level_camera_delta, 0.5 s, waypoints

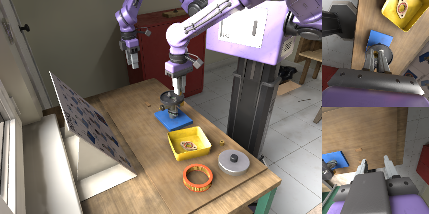R -156 413 1007, 0 100 0, -48 0 88, 50. L 47 440 782, 1 100 0, -82 1 -57, 14. Base. Camera 606, -3 55 83, 100 6 0

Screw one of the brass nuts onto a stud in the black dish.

R500500500 L458500533500495501486 B500500500
